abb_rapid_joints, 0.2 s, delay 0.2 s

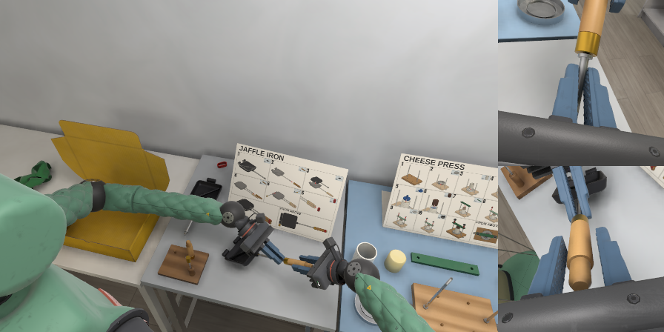R joints 61 82 -89 124 -54 35 -68, 560 -305 190, 13 80 -59, 98 -21 -7, 30. L joints 47 25 -77 107 -91 35 -42, 570 -235 144, -15 -91 -39, -99 16 0, 8. Torso joints 842. Base. Camera 45 -408 1136, 61 33 -72, 46 -89 -1
T_ROB_R: MoveAbsJ [61.5,81.8,-88.6,123.6,-54.3,35.0,-67.7], vmax, fine, tool0;
T_ROB_R: g_MoveTo 30.4;
T_ROB_L: MoveAbsJ [47.4,24.8,-77.0,107.4,-90.6,35.3,-42.1], vmax, fine, tool0;
T_ROB_L: g_MoveTo 7.6;
Set_torso [842.3];
Set_base [0.0,0.0,0.0];

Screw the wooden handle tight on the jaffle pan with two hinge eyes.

T_ROB_R: MoveAbsJ [56.0,81.7,-82.6,123.6,-55.6,36.0,-118.2], vmax, fine, tool0;
T_ROB_L: MoveAbsJ [47.3,24.9,-76.9,107.4,-90.6,35.2,-42.1], vmax, fine, tool0;
T_ROB_L: g_MoveTo 0.0;
Set_base [0.0,-0.1,0.0];
